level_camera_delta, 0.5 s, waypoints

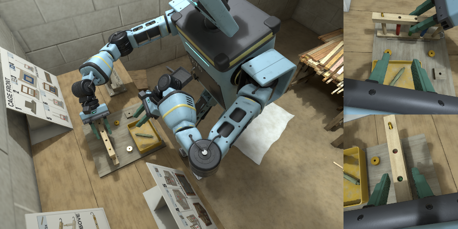R -287 786 472, 31 76 -56, -88 0 -48, 42. L -134 719 501, -64 72 -27, -33 6 94, 42. Base. Camera 886, 1 81 59, 100 -1 0

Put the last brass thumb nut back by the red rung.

R496458519499489524499 L501508476448588448500 B500500500
